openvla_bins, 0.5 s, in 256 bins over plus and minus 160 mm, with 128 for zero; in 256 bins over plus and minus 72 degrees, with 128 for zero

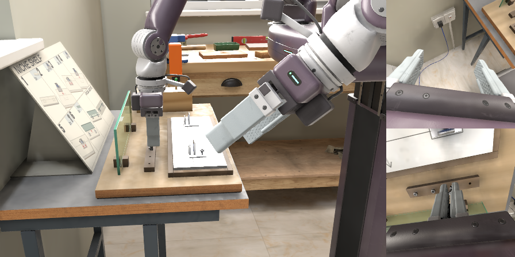R -94 27 905, 0 94 33, 7 33 -94, 8. L 56 7 487, -68 60 42, 48 -7 88, 94. Base. Camera 1190, -1 -94 -34

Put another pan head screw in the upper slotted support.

199 99 125 128 128 128 0 128 128 128 128 128 128 255 128 128 128
